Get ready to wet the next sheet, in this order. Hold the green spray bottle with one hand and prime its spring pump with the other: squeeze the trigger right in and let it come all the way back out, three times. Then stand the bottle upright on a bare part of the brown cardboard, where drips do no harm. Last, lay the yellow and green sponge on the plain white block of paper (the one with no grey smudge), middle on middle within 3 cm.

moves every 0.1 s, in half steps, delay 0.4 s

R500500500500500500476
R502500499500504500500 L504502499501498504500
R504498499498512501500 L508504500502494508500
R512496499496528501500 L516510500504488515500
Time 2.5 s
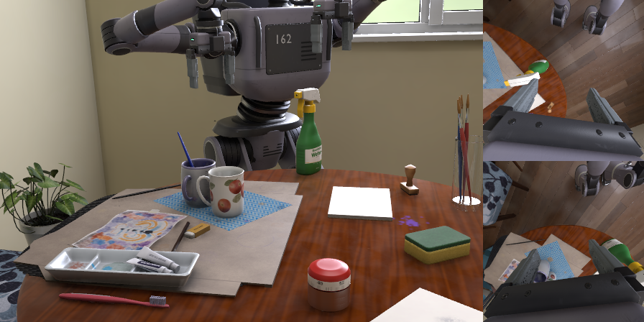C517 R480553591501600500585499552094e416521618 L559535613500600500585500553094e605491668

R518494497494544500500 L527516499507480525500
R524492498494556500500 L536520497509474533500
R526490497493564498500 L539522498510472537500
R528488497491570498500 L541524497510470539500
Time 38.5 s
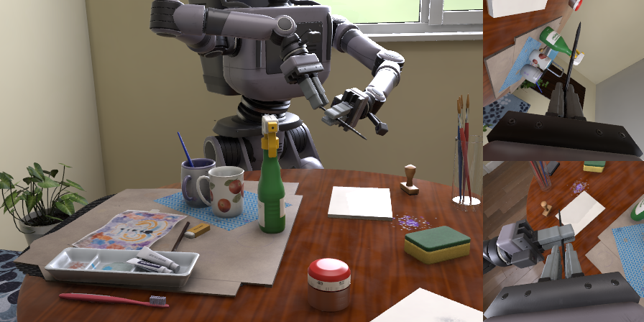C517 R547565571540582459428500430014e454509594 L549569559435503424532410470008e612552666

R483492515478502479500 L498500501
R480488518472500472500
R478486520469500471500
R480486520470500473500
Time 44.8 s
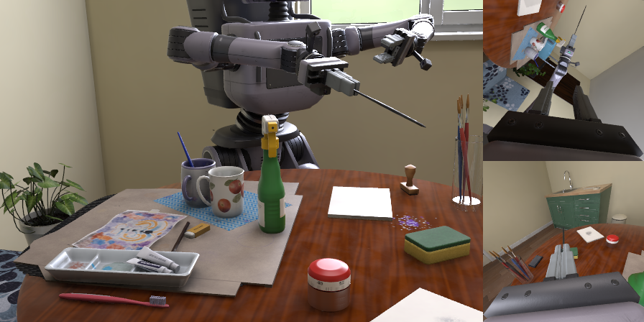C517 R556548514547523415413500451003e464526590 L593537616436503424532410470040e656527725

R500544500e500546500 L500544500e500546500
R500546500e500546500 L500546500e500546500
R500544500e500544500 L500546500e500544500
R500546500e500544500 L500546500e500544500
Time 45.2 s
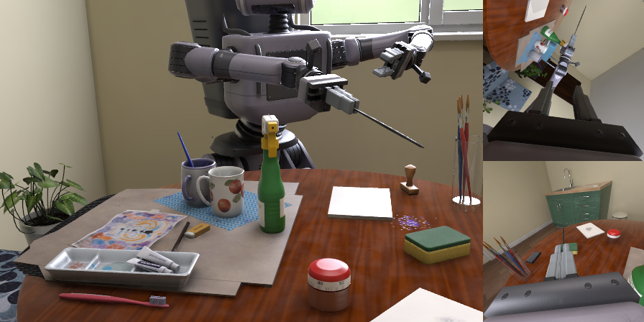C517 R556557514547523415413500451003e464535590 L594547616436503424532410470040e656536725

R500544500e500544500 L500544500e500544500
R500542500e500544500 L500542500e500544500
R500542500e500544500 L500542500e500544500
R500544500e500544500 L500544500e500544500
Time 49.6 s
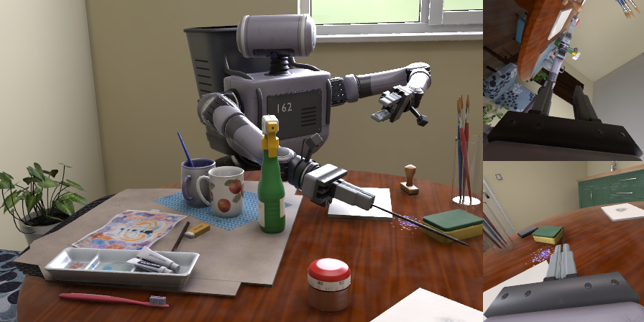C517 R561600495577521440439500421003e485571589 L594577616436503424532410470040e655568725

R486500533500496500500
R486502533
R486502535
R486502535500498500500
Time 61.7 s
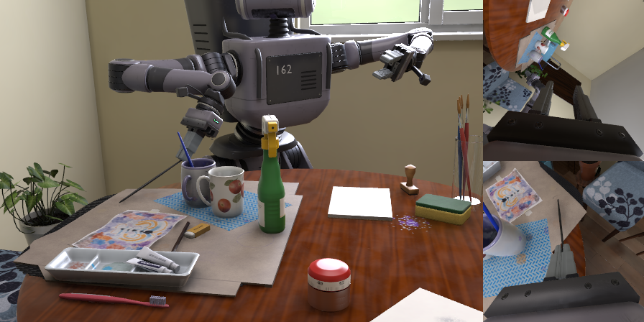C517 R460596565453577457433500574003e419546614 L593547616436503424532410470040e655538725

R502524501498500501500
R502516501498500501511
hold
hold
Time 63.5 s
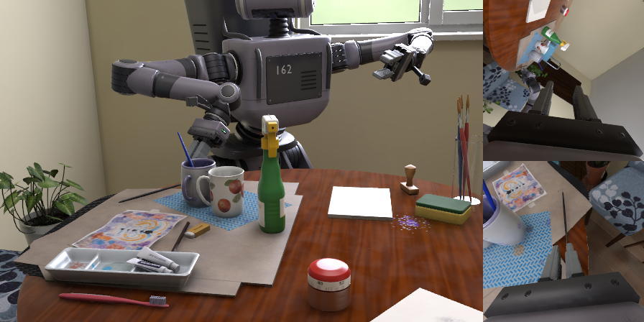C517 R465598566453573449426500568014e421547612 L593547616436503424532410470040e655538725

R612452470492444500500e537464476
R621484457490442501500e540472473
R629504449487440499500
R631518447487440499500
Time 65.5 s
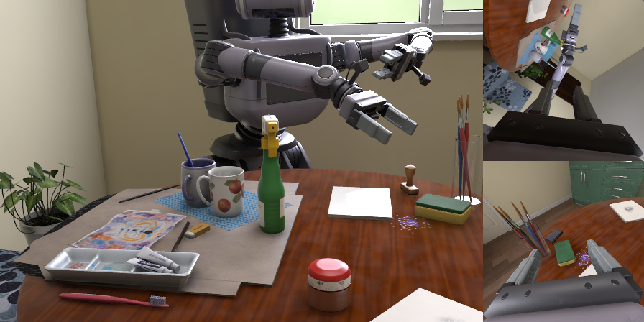C517 R584571518564542435429501430090e485536590 L593547616436503423532410470040e655538725

hold
hold
hold
R498502499
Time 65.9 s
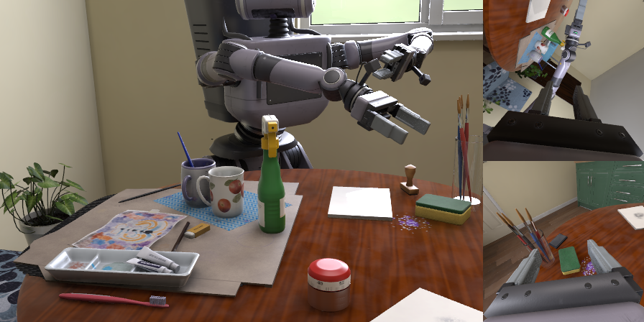C517 R588570516567539437431501427090e493537592 L593547616436503424532410470040e655538725

R498502499
hold
R500502500
hold
hold
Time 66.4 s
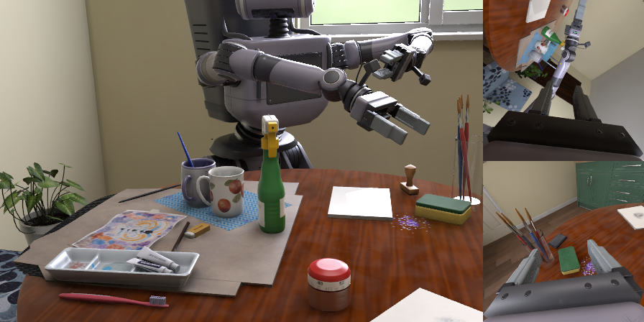C517 R588571515567539437431501428090e493537592 L593547616436503424532410470040e655538725

R500508500e500508500 L500508500e500506500
R500522500e500522500 L500522500e500520500
R500538500e500536500 L500538500e500536500
R500548500e500546500 L500550500e500548500
R500554500e500550500 L500556500e502554499
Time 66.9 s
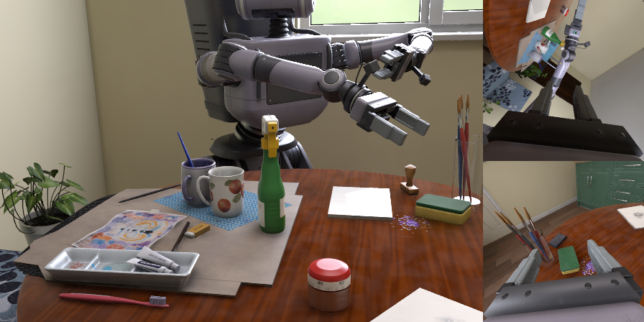C517 R588571515567539437431501428090e493537592 L593547616436503424532410470040e655538725

R500552500e500548500 L500550500e502550499
R500546500e500544500 L500544500e500546500
R500542500e500542500 L500542500e500542500
R500540500e500542500 L500542500e500542500
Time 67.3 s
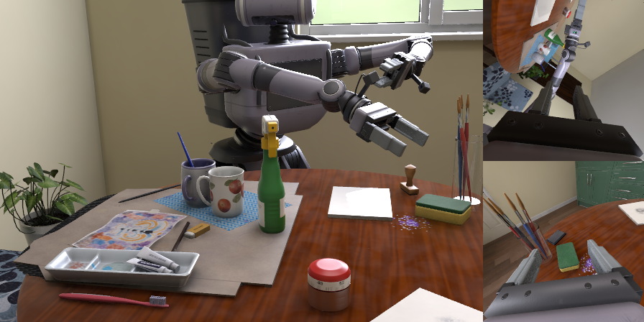C517 R588578515567539437431501428090e493544591 L593554616436503424532410470040e656545725

R500540500e500542500 L500542500e500542500
R500540500e500542500 L500540500e500542500
R500538500e500540500 L500538500e500538500
R500528500e500534500 L500528500e498530501
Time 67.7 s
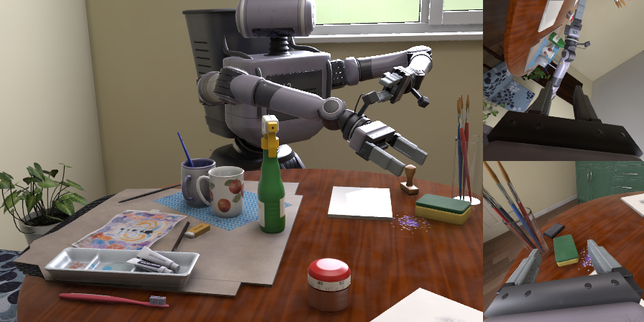C517 R588588515567539437431501428090e493554591 L593564616436503424532410470040e656555725

R500512500e500520500 Le498516501
L500502500
hold
hold
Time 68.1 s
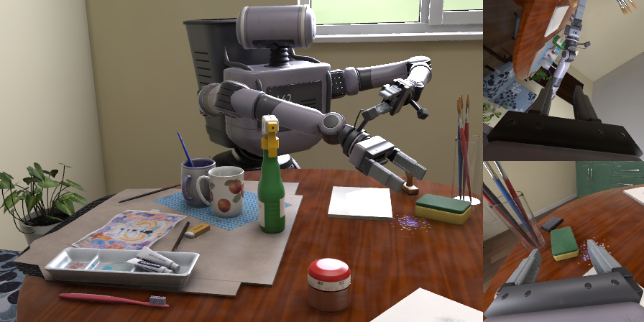C517 R588596515567539437431501428090e493562591 L593572616436503424532410470040e656563725

hold
R505508497
R510514491498500501500
R518524483
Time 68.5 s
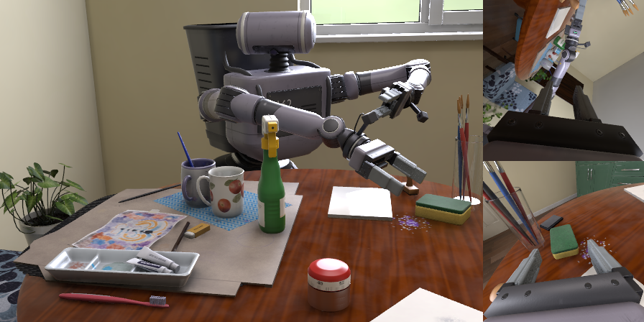C517 R588598515567539437431501428090e493565591 L593574616436503424532410470040e655565725

R525526477
R531526475500498500500
R531514475
R525502477498498501500
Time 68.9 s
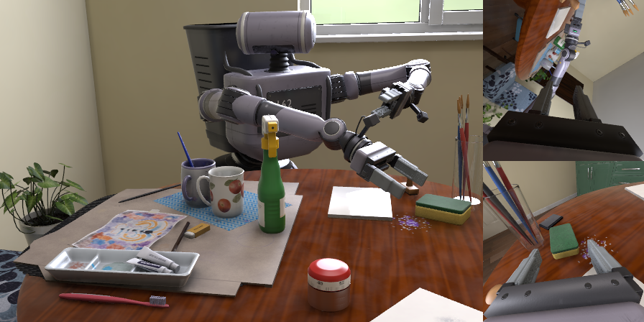C517 R589600514567539437431500428090e494566592 L593574616436503424532410470040e655566725

R517506487
R505514495e549520530
R499512498500500500500e518510512
hold
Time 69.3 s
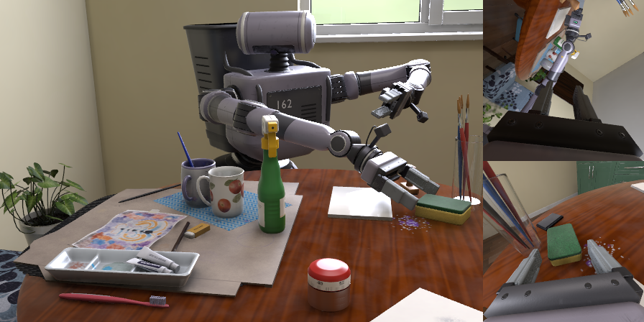C517 R594604509567539436431500428090e506576595 L593574616436503423532410470040e656565725

hold
hold
R500500500500500500460
R500500500500500500460
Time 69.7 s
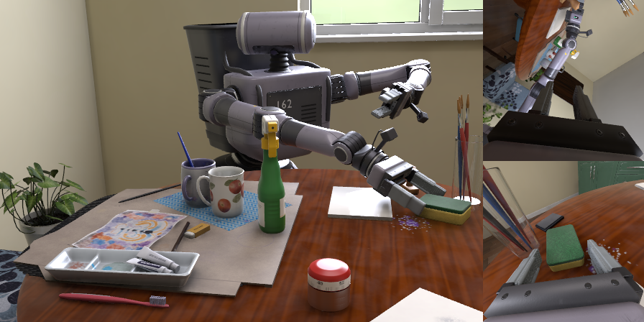C517 R596606508567539437431500427090e516581601 L593574616436503424532410470040e655566725

R500500500500500500460
hold
R500500500500500500466
hold
hold
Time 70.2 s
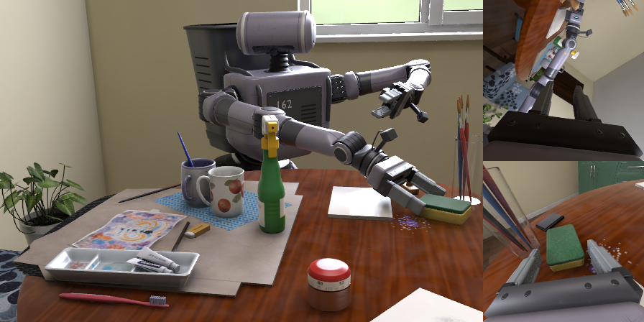C517 R596606508567539437431500427090e516581600 L593574616436503424532410470040e655566725

hold
hold
hold
hold
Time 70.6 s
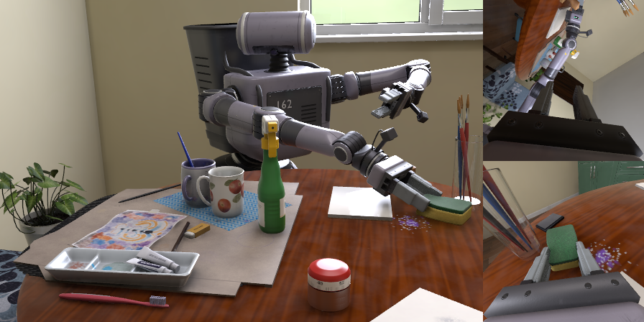C517 R596606508567539437431500427049e516581600 L593574616436503424532410470040e655566725

R500492500e490494494
R498480501
R489464505498502501500
R478460512499504502500
R461470519501504502500
R453478525502506499500e413438476
R440486531502506499500e408448479
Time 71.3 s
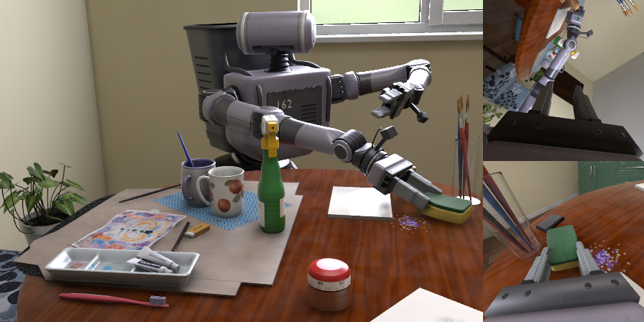C517 R596604508567539437431500427049e514580599 L593574616436503424532410470040e655566725

R435492536501508498500e405466484
R426498540500508500500e399480487
R419498546499508498500e395490493
R415496547499510498500e398500498
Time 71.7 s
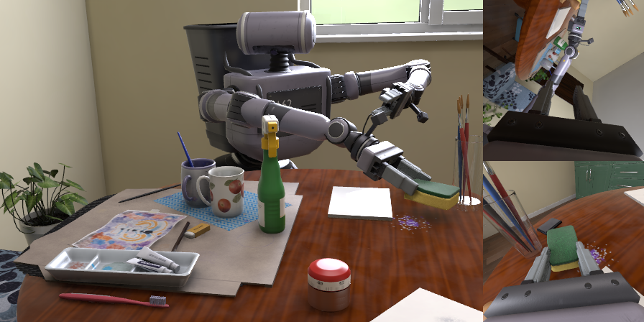C517 R589597511565539435430499429049e498567592 L594574616436503424532410470040e655566725

R421496544501510498500
R435498536502508499500
R455500526
R473500515
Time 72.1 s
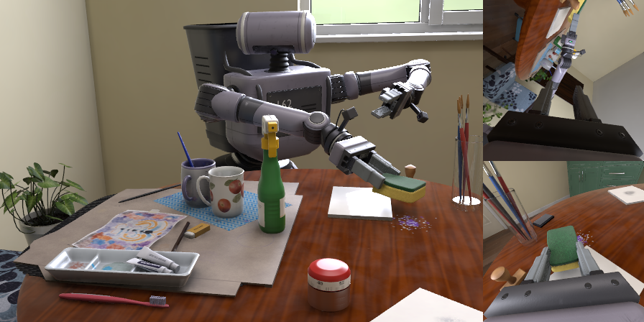C517 R574597520562539432426499433049e477562590 L593574616436503424532410470040e655566725

hold
R498498501
R502498499500502500500
hold
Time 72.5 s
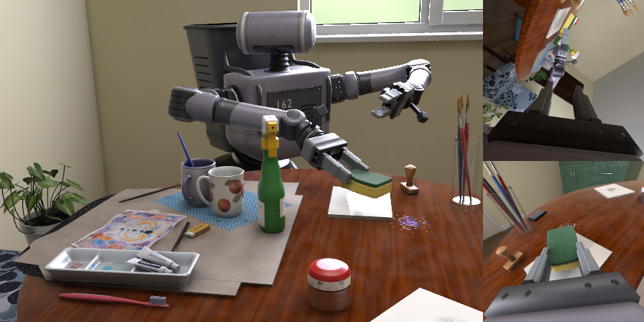C517 R560596528558539429423500437049e461564591 L593574616436503424532410470040e655566725

hold
R500504500
R500510500
R501520502
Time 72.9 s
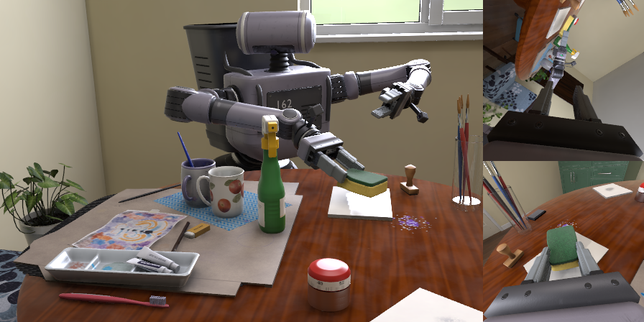C517 R559596528558539428422500437049e459564591 L593574616436503424532410470040e655566725

R499526504
R499528504
R501524504
R501516502
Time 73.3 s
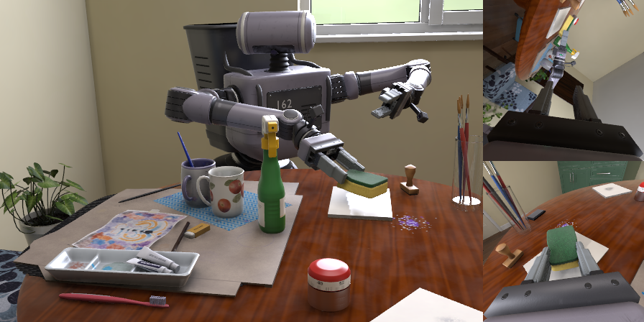C517 R559597528558539428422500437049e460564591 L593574616436503424532410470040e655566725

R501506502500500500540
R500502500500500500540
R500502500500500500540
R500500500500500500540
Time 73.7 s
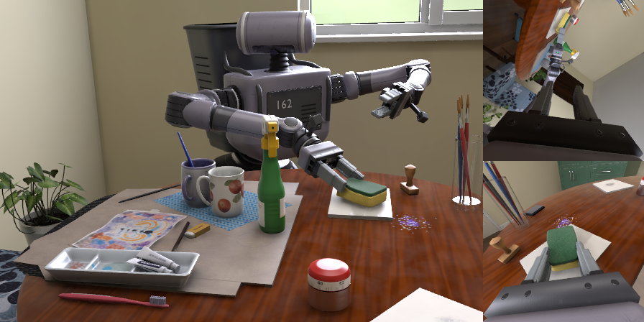C517 R559602529558539428422500437049e460567591 L593574616436503424532410470040e655566725

R500500500500500500522
Re502490501
hold
hold
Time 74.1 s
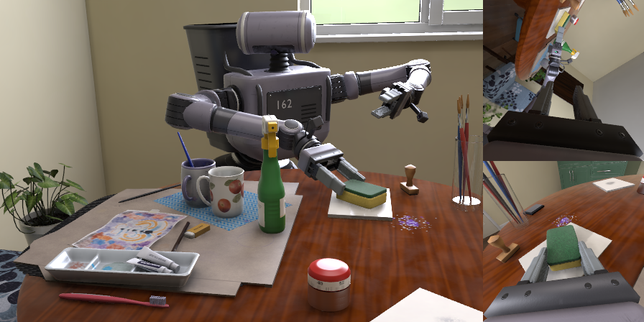C517 R559603529558539428422500437072e460568591 L593574616436503424532410470040e655566725

hold
hold
hold
hold
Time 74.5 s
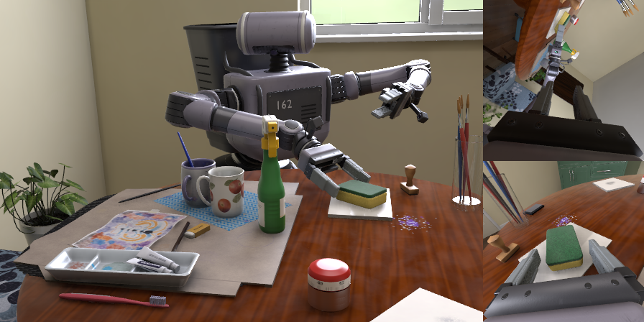C517 R559603529558539428422500437094e460567591 L594574616436503424532410470040e655566725

R501498502
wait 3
R497498505
R491492513
R480482524
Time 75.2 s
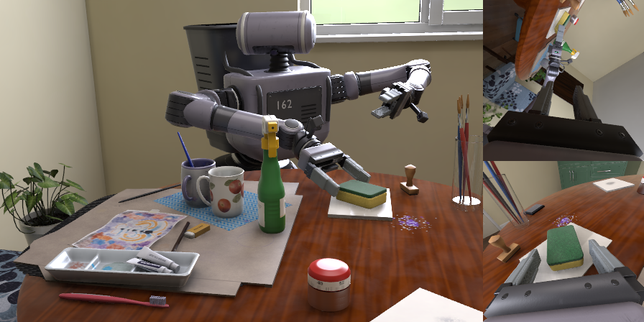C517 R559603530558539428422500437094e460567591 L593574616436503424532410470040e655566725

R468474535502500501500
R462460545506500507500
R460448550511500510500
R458434551516500514500e462448527
R458426551521500517500e468442529
